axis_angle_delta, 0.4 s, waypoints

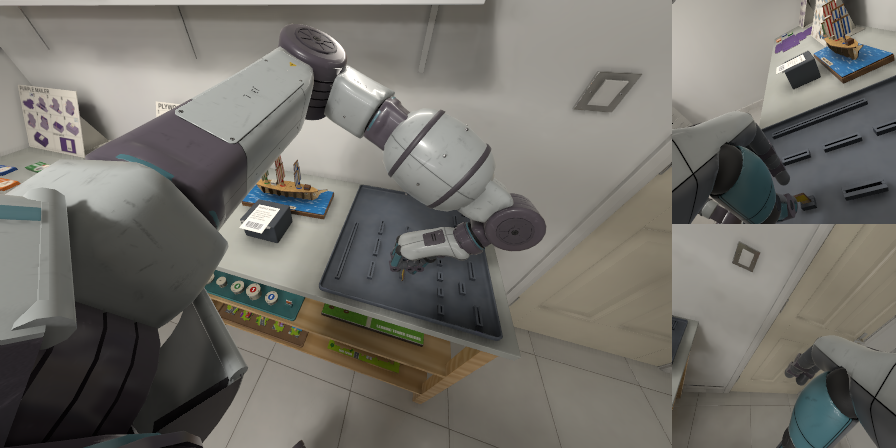R 648 -246 417, 0 0 -100, 100 0 0, 119, tips 21 -14 152, 30 130 154, 6 130 155. L 565 188 66, 2 11 -99, 68 -73 -7, 5, tips 21 -40 154, 24 -76 155, 9 -54 93. Base. Head 48 44. Camera 206 61 547, 49 53 -69, 74 -68 0

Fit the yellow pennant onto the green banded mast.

right position: 0.0 0.0 0.0
left position: 0.1 0.0 -2.1; rotation: -0.46 -0.81 -0.36 0.1; gripper: 0.0; thumb: 0.0 -0.9 0.0; index: 0.2 1.0 0.0; middle: 0.0 0.0 0.0
base: 0.0 0.0 0.0
